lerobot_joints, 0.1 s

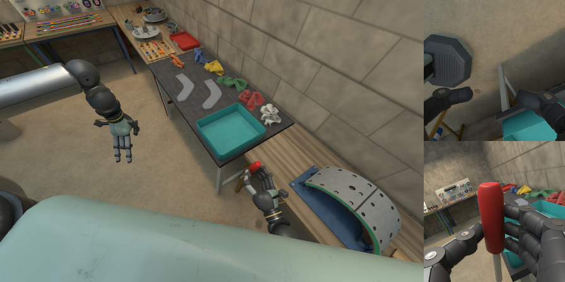R joints -46 14 -9 125 -12 17 107, 381 -97 1096, 88 47 6, 46 -84 -28, 18, tips 0 -19 144, 23 17 146, 0 17 146, -23 17 146. L joints 85 74 -92 111 -83 -3 -48, 435 415 1093, 0 -1 -100, 99 10 0, 45, tips 0 33 129, 23 -103 129, 0 -31 131, -23 -102 130. Torso joints 936. Base. Head 10 56. Camera 123 16 1650, 55 9 -83, 17 -98 0
{"right_j1.pos": -45.8, "right_j2.pos": 14.0, "right_j3.pos": -9.0, "right_j4.pos": 124.5, "right_j5.pos": -12.0, "right_j6.pos": 16.7, "right_j7.pos": 106.9, "right_grip.pos": 15, "right_thumb_x.pos": 0.0, "right_thumb_y.pos": -18.9, "right_thumb_z.pos": 143.8, "right_index_x.pos": 23.0, "right_index_y.pos": 17.3, "right_index_z.pos": 146.1, "right_middle_x.pos": 0.0, "right_middle_y.pos": 17.2, "right_middle_z.pos": 146.1, "right_ring_x.pos": -23.0, "right_ring_y.pos": 17.0, "right_ring_z.pos": 146.0, "left_j1.pos": 85.0, "left_j2.pos": 74.4, "left_j3.pos": -92.5, "left_j4.pos": 111.1, "left_j5.pos": -83.1, "left_j6.pos": -3.5, "left_j7.pos": -47.7, "left_grip.pos": 36, "left_thumb_x.pos": 0.0, "left_thumb_y.pos": 32.5, "left_thumb_z.pos": 129.2, "left_index_x.pos": 23.0, "left_index_y.pos": -102.8, "left_index_z.pos": 129.0, "left_middle_x.pos": 0.0, "left_middle_y.pos": -30.6, "left_middle_z.pos": 130.6, "left_ring_x.pos": -23.0, "left_ring_y.pos": -102.1, "left_ring_z.pos": 129.5, "t1.pos": 935.8, "forward.pos": 0.0, "left.pos": 0.0, "turn_left.pos": 0.0, "pan.pos": 9.9, "tilt.pos": 56.0}

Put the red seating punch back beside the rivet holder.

{"right_j1.pos": -46.0, "right_j2.pos": 14.1, "right_j3.pos": -9.0, "right_j4.pos": 124.6, "right_j5.pos": -11.9, "right_j6.pos": 16.8, "right_j7.pos": 106.9, "right_grip.pos": 3, "right_thumb_x.pos": 0.0, "right_thumb_y.pos": 20.4, "right_thumb_z.pos": 120.5, "right_index_x.pos": 23.0, "right_index_y.pos": -9.4, "right_index_z.pos": 133.2, "right_middle_x.pos": 0.0, "right_middle_y.pos": -9.6, "right_middle_z.pos": 133.2, "right_ring_x.pos": -23.0, "right_ring_y.pos": -9.7, "right_ring_z.pos": 133.1, "left_j1.pos": 85.1, "left_j2.pos": 74.5, "left_j3.pos": -92.4, "left_j4.pos": 111.4, "left_j5.pos": -83.2, "left_j6.pos": -3.5, "left_j7.pos": -47.4, "left_grip.pos": 36, "left_thumb_x.pos": 0.0, "left_thumb_y.pos": 32.5, "left_thumb_z.pos": 129.4, "left_index_x.pos": 23.0, "left_index_y.pos": -103.0, "left_index_z.pos": 129.0, "left_middle_x.pos": 0.0, "left_middle_y.pos": -31.3, "left_middle_z.pos": 131.3, "left_ring_x.pos": -23.0, "left_ring_y.pos": -102.3, "left_ring_z.pos": 129.3, "t1.pos": 935.8, "forward.pos": 8.4, "left.pos": -29.1, "turn_left.pos": -6.9, "pan.pos": 9.9, "tilt.pos": 56.0}
